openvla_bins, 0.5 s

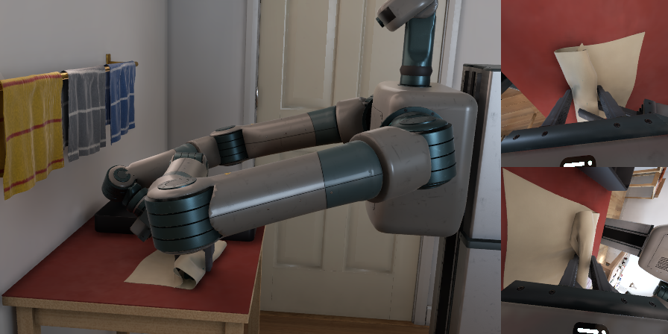R -123 204 1348, 77 63 -9, 60 -76 -25, 27. L -132 221 1309, -2 83 55, -98 -13 17, 62. Base. Camera 539, 3 -97 -23

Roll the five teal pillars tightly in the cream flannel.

130 125 127 128 128 128 84 127 128 128 128 128 128 111 128 128 128
